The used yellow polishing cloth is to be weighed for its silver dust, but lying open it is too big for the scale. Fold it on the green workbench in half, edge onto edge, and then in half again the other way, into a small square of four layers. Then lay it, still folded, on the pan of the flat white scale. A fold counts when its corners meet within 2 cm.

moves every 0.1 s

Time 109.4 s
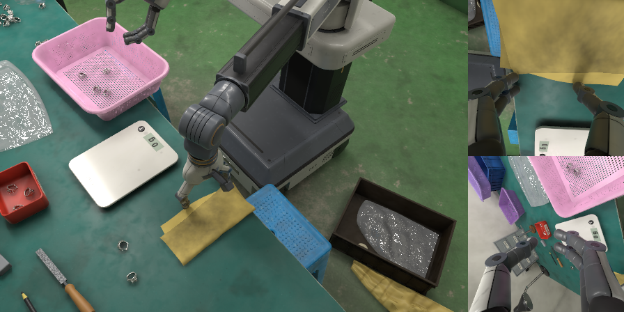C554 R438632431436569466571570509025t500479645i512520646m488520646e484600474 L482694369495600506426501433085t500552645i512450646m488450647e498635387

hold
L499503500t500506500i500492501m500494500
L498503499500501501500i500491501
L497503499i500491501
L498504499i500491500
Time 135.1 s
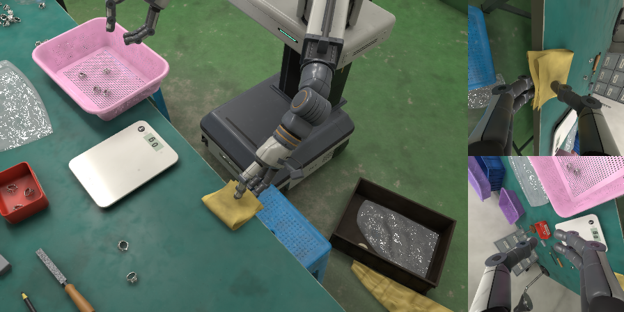C554 R438632431436569466571570509025t500479645i512520646m488520646e484600474 L505694368443567453448426458013t500515646i512486647m488483647e546651420

L502501503t500494500i500507499m500505500
L502501502t500494500i500507499m500505500
L502501502t500494500i500506500m500505500
L502501502t500494500i500505500m500505500
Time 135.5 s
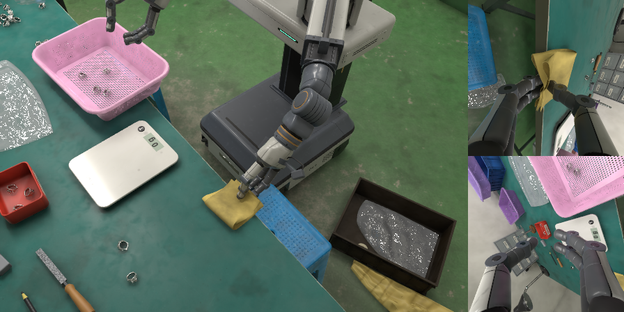C554 R438632431436569466571570509025t500479645i512520646m488520646e484600474 L506695368443567453448426458000t500508646i512493647m488488647e547651421

L502501502t500494500i500505500m500505500
L502501502t500493499i500507499m500506500
L502502502t500497499m500506500
L502502502i500505498m500507499
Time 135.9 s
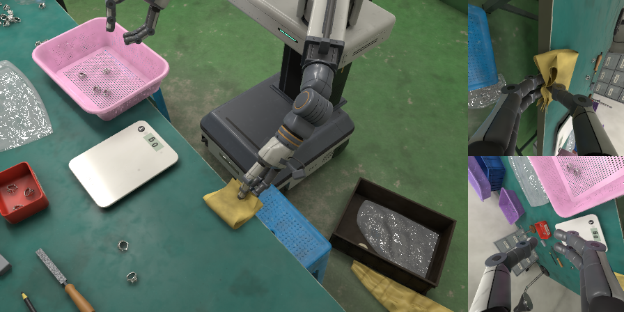C554 R438632431436569466571570509025t500479645i512520646m488520646e484600474 L507696369442567453448426458000t500508648i512494649m488493648e548652422

L502501502m500508499
Lt500488495i500509496m500506497
L501499501t500477488i500517491m500513492
L501492502t500468480i500525486m500520487
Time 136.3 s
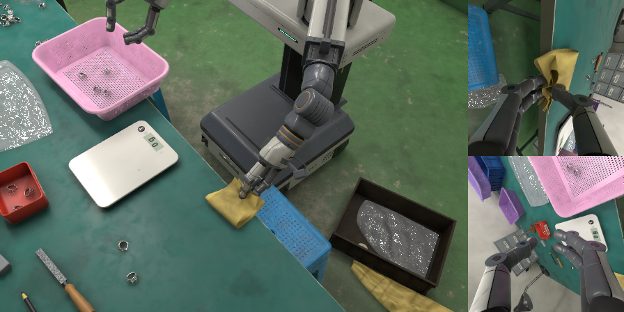C554 R438632431436569466571570509025t500479645i512520646m488520646e484600474 L507696369442567453448426458000t500507647i512495648m488495647e548652422

L501484502501500499500t500467479i500527485m500522487
L500475501502500498500t500468479i500526485
L498473499502500498500
L498481499
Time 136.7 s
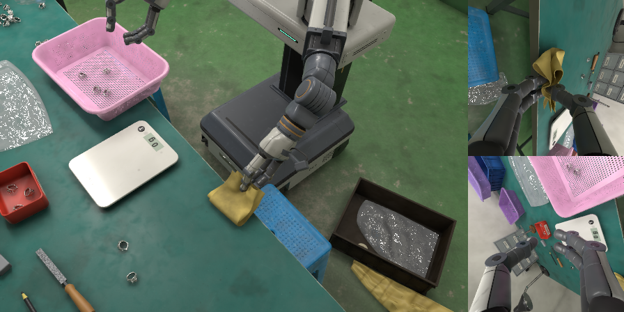C554 R438632431436569466571570509025t500479645i512520646m488520646e484600474 L507688369444569454446428456000t500506646i512495648m488496646e547645421

L499491500
hold
hold
hold
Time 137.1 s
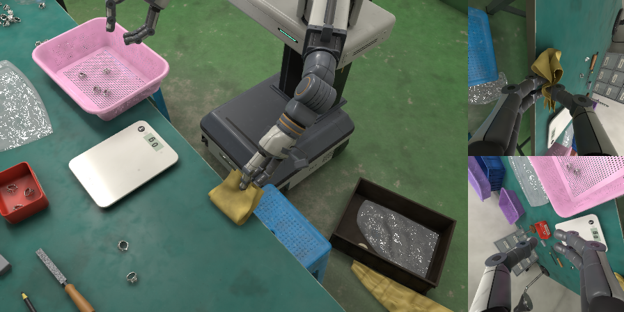C554 R438632431436569466571570509025t500479645i512520646m488520646e484600474 L507687369444569454446428456000t500506646i512495648m488496646e547644421

hold
hold
hold
hold
L491485499500501500500
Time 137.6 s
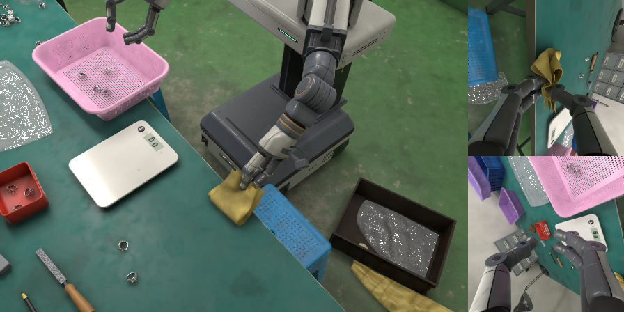C554 R438632431436569466571570509025t500479645i512520646m488520646e484600474 L507687369444569455446428456000t500506646i512495648m488496646e547644421

L482471496
L475464495499502501500
L471467497499502501500
L464473501499503501500
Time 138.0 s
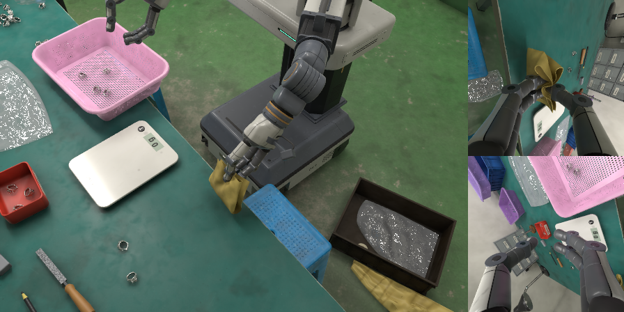C554 R438632431436569466571570509025t500479645i512520646m488520646e484600474 L496674367443569456446427458000t500506646i512495648m488496646e541635418

L455480504499503501500
L448485507499503502500
L445488508499503502500
L445489509499504502500
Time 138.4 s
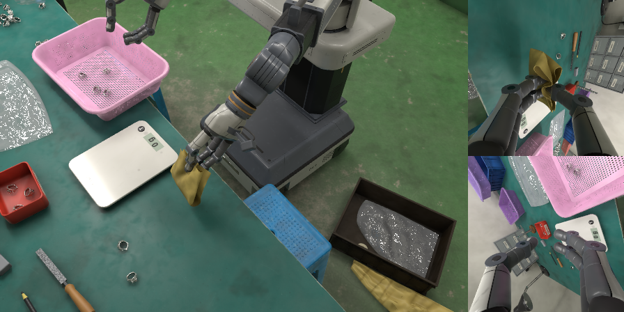C554 R438632431436569466571570509025t500479645i512520646m488520646e484600474 L475669369440567457445426461000t500506646i512495648m488496646e526630417

L446489509498504502500
L447491510499503502500
L449494511499503502500
L452498512499503501500
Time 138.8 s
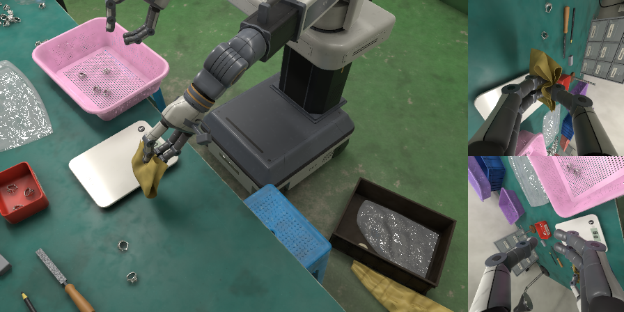C554 R438632431436569466571570509025t500479645i512520646m488520646e484600474 L454666373436565459445424465000t500506646i512495648m488496646e509629418

L454500513499503501500
L455500514499503502500
L455500513
L455500513499502501500
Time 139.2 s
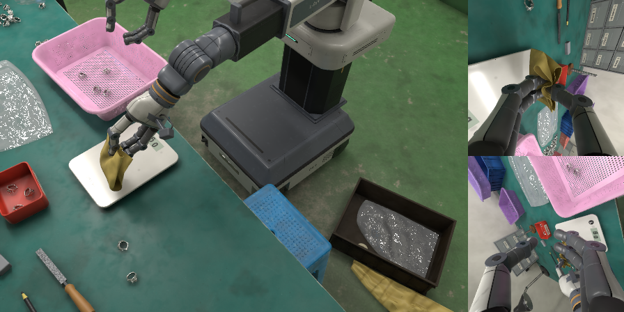C554 R438632431436569466571570509025t500479645i512520646m488520646e484600474 L436667377434564461445423467000t500506646i512495648m488496646e494630420

L457501512499503501500
L466504510
L477509507
L488513504
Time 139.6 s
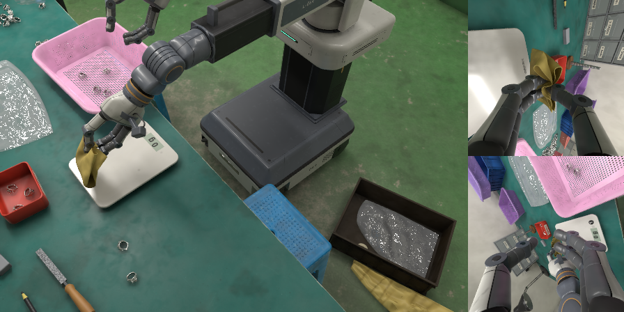C554 R438632431436569466571570509025t500479645i512520646m488520646e484600474 L423670380433563462445423469000t500506646i512495648m488496646e482632421

L496515503
L503516504500501500500
L507517506501501499500
L511516508
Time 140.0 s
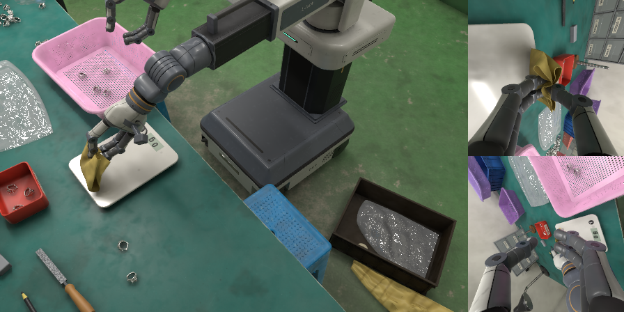C554 R438632431436569466571570509025t500479645i512520646m488520646e484600474 L424677382433564463444423469000t500506646i512495648m488496646e482637422

L513516509501500498500
L514515510501500498500
L514514511501500498500
L513513511
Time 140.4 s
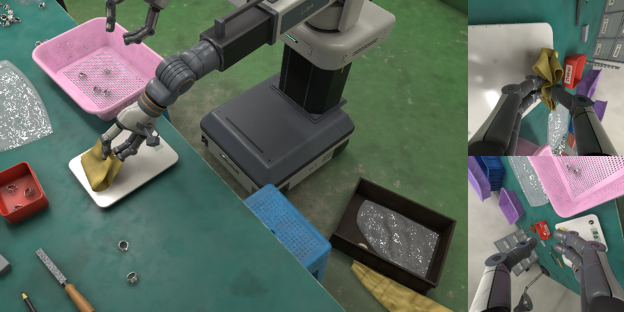C554 R438632431436569466571570509025t500479645i512520646m488520646e484600474 L429683386434566464442425468000t500506646i512495648m488496646e487642425

L513512510500500499500
L511510508500500499500
L510509506
L506505504
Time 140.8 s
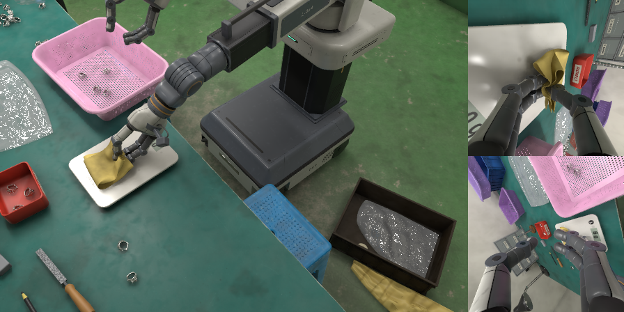C554 R438632431436569466571570509025t500479645i512520646m488520646e484600474 L433688389435567464442426468000t500506646i512495648m488496646e490646428

L503501502
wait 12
L500498500t500470480
Lt500479486i500517490m500513492
L499497500t500498496i500499497m500498498
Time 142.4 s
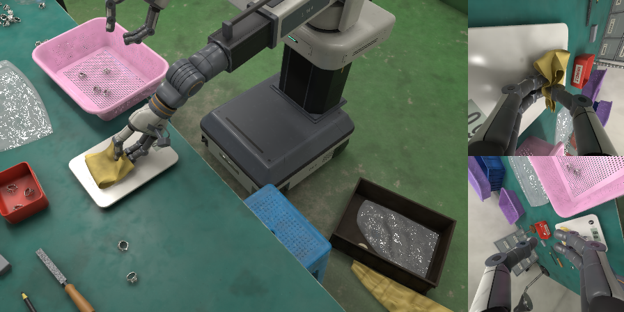C554 R438632431436569466571570509025t500479645i512520646m488520646e484600474 L433688389435567464441426468000t500506646i512495648m488495646e491646428

L499497500t500512499i500487499m500487500
L499496500t500515500i500485500m500485501
Lt500514501i500486501m500486502
L505496504501500499500t500506500i500494500m500494501
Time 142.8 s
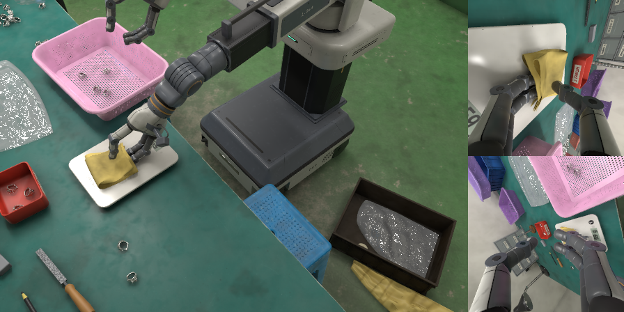C554 R438632431436569466571570509025t500479645i512520646m488520646e484600474 L433687388435567464442426468019t500519645i512483646m488483646e490645428

L511497507501500498500t500501500i500497500m500496501
L515496509501500497500
L516494508501500497500m500499500
L515487508502500497500i500501500m500501500
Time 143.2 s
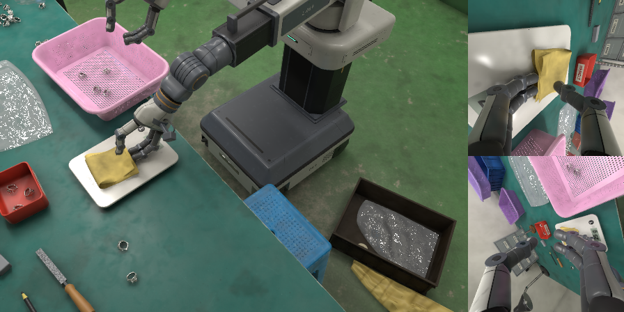C554 R438632431436569466571570509025t500479645i512520646m488520646e484600474 L438686391437570465439428467023t500520645i512480646m488480647e494643431

L513479507502500497500i500501500
L510470506502500496500
L508463505502500496500
L505458504503500496500
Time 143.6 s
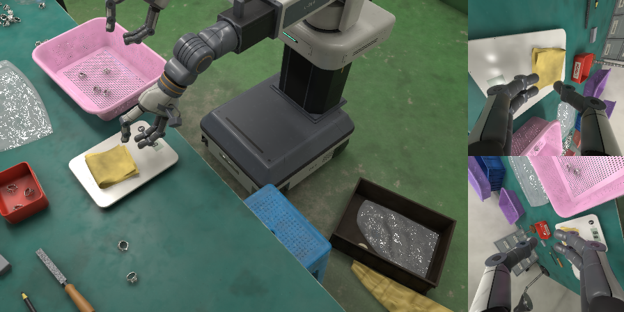C554 R438632431436569466571570509025t500479645i512520646m488520646e484600474 L442676394441574467436432464022t500520645i512481646m488481647e496633432

L503459502502500496500
L501472501
L500488501
hold
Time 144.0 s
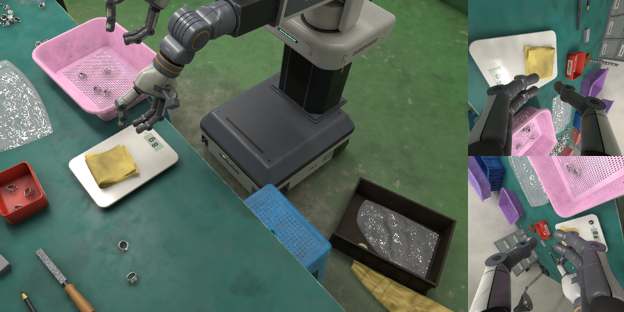C554 R438632431436569466571570509025t500479645i512520646m488520646e484600474 L443665394444576468433435463022t500520645i512481646m488481647e495622431

hold
hold
hold
hold
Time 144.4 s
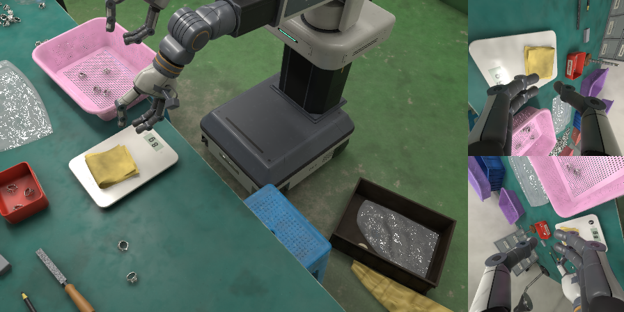C554 R438632431436569466571570509025t500479645i512520646m488520646e484600474 L443665394444576468433435463022t500520645i512481646m488481647e495623431

hold
hold
hold
hold
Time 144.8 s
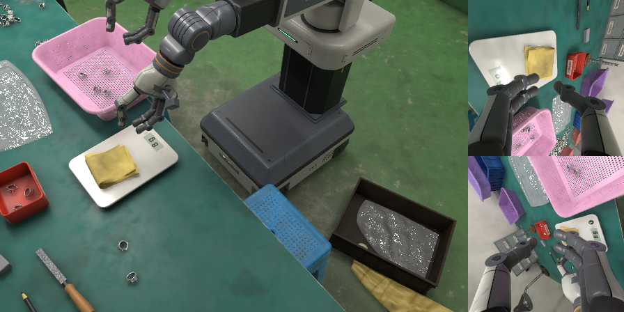C554 R438632431436569466571570509025t500479645i512520646m488520646e484600474 L443665394443576468433435463022t500520645i512481646m488481647e495623431

done
